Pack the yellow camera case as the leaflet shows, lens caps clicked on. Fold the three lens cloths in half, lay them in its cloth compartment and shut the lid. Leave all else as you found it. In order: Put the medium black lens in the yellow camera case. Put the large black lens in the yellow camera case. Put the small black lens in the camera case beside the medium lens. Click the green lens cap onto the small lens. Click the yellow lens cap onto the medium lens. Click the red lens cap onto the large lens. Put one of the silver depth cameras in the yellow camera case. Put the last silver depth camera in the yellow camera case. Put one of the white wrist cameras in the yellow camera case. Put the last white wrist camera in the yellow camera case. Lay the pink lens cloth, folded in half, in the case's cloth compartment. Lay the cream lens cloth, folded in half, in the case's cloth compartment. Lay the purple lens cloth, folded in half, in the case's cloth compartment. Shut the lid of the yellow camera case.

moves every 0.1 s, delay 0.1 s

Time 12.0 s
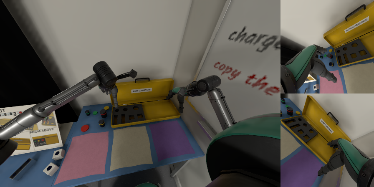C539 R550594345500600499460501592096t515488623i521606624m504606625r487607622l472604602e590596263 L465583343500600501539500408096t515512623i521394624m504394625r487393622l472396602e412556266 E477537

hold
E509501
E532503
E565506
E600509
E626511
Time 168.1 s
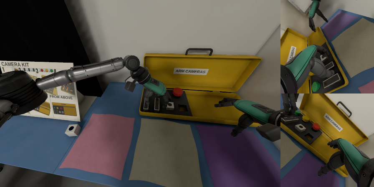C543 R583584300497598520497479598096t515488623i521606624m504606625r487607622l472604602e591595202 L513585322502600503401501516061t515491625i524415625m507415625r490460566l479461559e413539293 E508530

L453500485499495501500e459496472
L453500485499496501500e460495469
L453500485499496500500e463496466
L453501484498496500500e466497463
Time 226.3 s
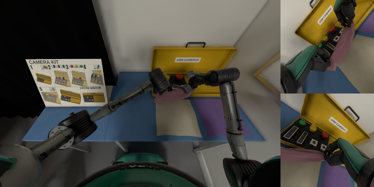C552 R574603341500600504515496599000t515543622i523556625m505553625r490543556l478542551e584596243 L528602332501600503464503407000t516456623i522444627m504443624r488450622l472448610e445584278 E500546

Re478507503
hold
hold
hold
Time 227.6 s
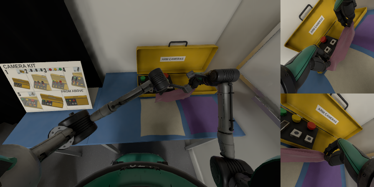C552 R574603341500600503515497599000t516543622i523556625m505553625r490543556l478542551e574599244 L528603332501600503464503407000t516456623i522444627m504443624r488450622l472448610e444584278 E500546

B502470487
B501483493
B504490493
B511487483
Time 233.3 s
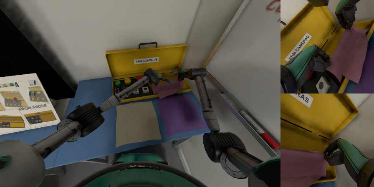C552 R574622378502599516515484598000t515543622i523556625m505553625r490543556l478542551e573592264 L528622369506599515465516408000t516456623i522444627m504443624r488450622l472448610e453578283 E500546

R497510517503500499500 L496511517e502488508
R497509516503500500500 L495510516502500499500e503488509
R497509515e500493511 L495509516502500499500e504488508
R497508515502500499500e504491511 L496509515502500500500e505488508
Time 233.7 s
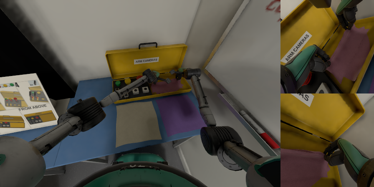C552 R573626386503598519515481597000t515543622i523556625m505553625r490543556l478542551e570590269 L526626376507598518465519408000t516456622i522444627m504443624r488450622l472448610e454573287 E500546

R498508515502500499500e502491512 L496509514502500500500e508488507
R498508514502500500500 L496508514e509488505
R499505509 L497504509e506492503
L497502503501499500500e501498501
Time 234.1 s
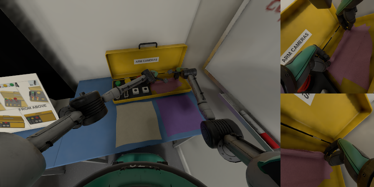C552 R571630392503598521515478597000t515543622i523556625m505553625r490543556l478542551e571586274 L525629383508598520465522409000t516456622i522444627m504443624r488450622l472448610e458568289 E500546

hold
R500500499
L499501500500500500500
Lt501489496
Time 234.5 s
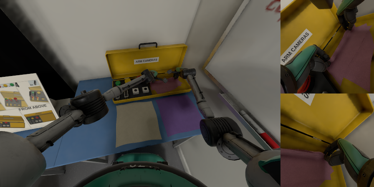C552 R571630393503598522515478596000t515543622i523556625m505553625r490543556l478542551e570585275 L525630383508597521466522409000t516456622i522444627m504443624r488450622l472448610e458567290 E500546

Rt502512495i499493497m501495496r500499502l500499501 Lt500496498i499508497m500498500r499495500l499495500
Rt500494500i501505499m502507499r500499504l500499503 Lt500510501i499496499m500492501r499486501l499487500
Rt500482502i501513500m501516500r501497507l501498507 Lt499520502i500484500m500488501r500483500l500483500
Rt499479502i501514500m501516501r500498508l501499505 Lt499521502i500484499m500489501r501488500l500488500
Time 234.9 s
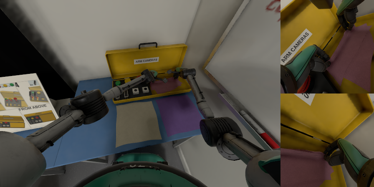C552 R571630393503598522515478596000t516543622i523557625m506555624r490542558l478541552e570585275 L525630384508597521466522409000t516457622i521443626m504441624r487445622l472443610e458567290 E500546

Rt499484502 Li500489499r501491499l501492500
Rt499494501m500504501l500500502 Lt500505500i500498499l501495499
hold
L500499499
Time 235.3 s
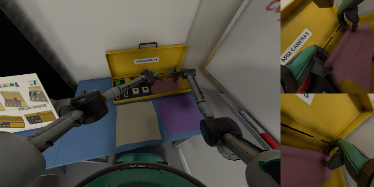C552 R571630393503598522515478596033t515523624i524570625m507571625r490540565l478540557e570585274 L525630384508597521466522409032t515477624i521429625m504430625r488431622l472429610e458567290 E500546

R500495499i500499501l501500501 L500495499l500499500
R500490498 L500491498
R500488497 L501488498e492494505
R500488496l500499501 L501488497499500500500e492492506
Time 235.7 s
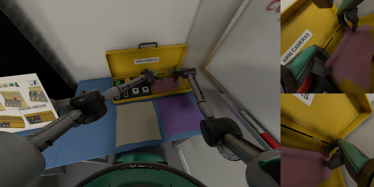C552 R571628393503598522515478596032t515523625i524570626m506571626r490540566l479540559e571586274 L525628383508597521466522409032t515477624i521430625m504430625r488429621l473427609e457567290 E500546

R500488493496500500500 L502488494496499501500e495488507
R501488490492500501500 L502488491492498503500e498485508
R501487489490500502500 L503487489490498504500e502482508
R502488490490500502500 L503488488490498504500e503484507
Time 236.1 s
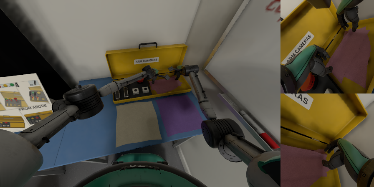C552 R571624390503599517515483597032t515523625i524570626m506571626r490540566l478539560e572586274 L525623381506599516467517407032t515477624i521430625m504430625r488429621l473427609e454563293 E500546

R501491494493500501500 L502491492494499502500e502489504
R500497497 L500497497497500501500
hold
hold
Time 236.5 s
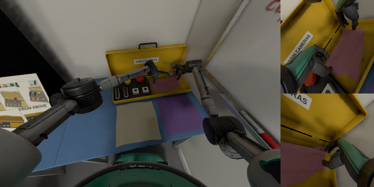C552 R572620387501600507515493599032t515523625i524570626m506571626r490540566l478539560e573584275 L526620377502600507468507405032t515477624i521430625m504430625r488429621l473427609e455558295 E500546

hold
hold
Rt500499500i500502500
Rt500492502i499511502m500505501r500499505l501500501
Rt500479502i499523502m499517502r499503527l501498514
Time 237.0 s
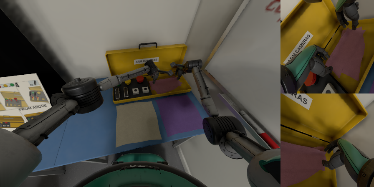C552 R572621386501600507515493599033t515523625i524571626m506571626r490540566l478539560e573584275 L526620377502600506468507406032t515477624i521430625m504430625r488429621l473427609e455558295 E500546

Rt501470499i498530499m498524502r498529551l499510538
Rt501473497i497523497m498525500r497557550l494541547
Ri498514496m499521497r499558529l490563529
Rr500536507l494553506
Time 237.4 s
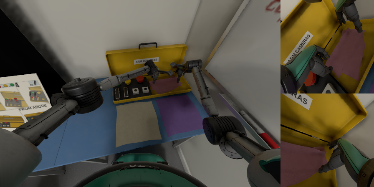C552 R572621386501600507515493599092t515492624i521601626m504597627r488577622l476560607e573584275 L526620377502600506468507406032t515477624i521430625m504430625r488429621l473427609e455558295 E500546

Rr500517498
Rm500502500r500510498l502509496
hold
Rl500502499
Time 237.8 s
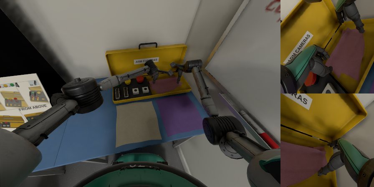C552 R572621386501600507515493599096t515488623i521604625m504607625r488605622l472601604e573584275 L526620377502600506468507406032t515477624i521430625m504430625r488429621l473427609e455558295 E500546

Rl499503499
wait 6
R500500499t500506502i500499501m500498500r500498500l500498501 L500500499t500502500i500498500m500498500r500498500l500498500
R500501499499500500500t500512502i500493501m500492500r500493500l500494503 L500501498499499500500t500504500i500496500m500496500r500496500l500496500e500497502
R501501498498499500500t500516501i500488501m500488500r500488500l500490505 L500501498e501496503
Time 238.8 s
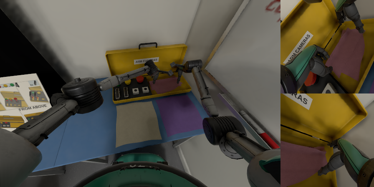C552 R572621386501600507515493599096t515491624i521603625m504606625r488605622l472601604e573584275 L526621377502600506468506405034t515477624i521429625m504429625r488428621l473426609e455558295 E500546

R501501498t500511500i500488500m500488500r500488500l500489504 L500501499499499501500e502495502
R501501498499499501500t500508499i500490499m500488500r500488500l500488502 L501501498e502496501
R500502498t500509500i500490500m500488500r500488500l500489501 L500501498499499501500
R501501498499500500500t500514500i500488500m500488500r500488500l500489500 L500501498498499500500
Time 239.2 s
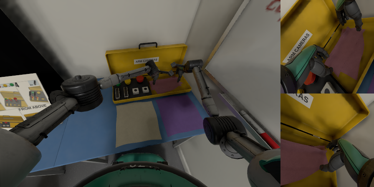C552 R572621385500600505514495599069t515506624i521588625m504590625r488590622l472586609e573584275 L526621376501600505469505405040t515480624i521426625m504426625r488425621l473423609e456556295 E500546

R500502498498499500500i500488500m500488500r500488500l500495500 L500501498
R500501499498499500500t500501500i500499500m500499500r500494500l501500500 L501501498499500500500
R500501499t500510498i500495499m500497499r500494500l500499500 L501501498499500501500
R501501498499500500500t500502500i500497500m500496500l500498500 L501501498498499501500
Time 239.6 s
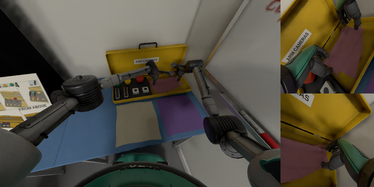C552 R572622385500600502513498599049t515516625i521579626m504580625r488578622l473580609e573583276 L526622375501600502470503405040t515480624i521426625m504426625r488425621l473423609e456556295 E500546

R501502498498499500500t500506499i500495499m500496499 L501501498
R501502498t501515497i500490499m500493499 L500501498499499500500
R500502498499499500500t500499500i500501500m499500500 L500502498
R500504499i500502501m499499501 L500505498499500500500
